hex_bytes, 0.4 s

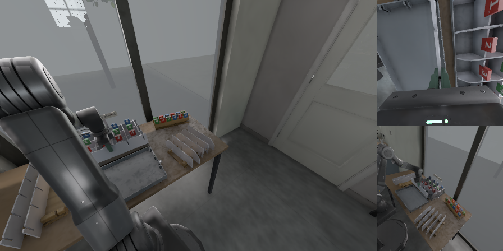R -440 547 473, 1 100 1, -52 0 86, 4. Base. Head -49 38. Camera 702, 0 62 78, 100 0 0

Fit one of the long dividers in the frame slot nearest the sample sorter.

7AF8019D67F280C780FFF800800800800800
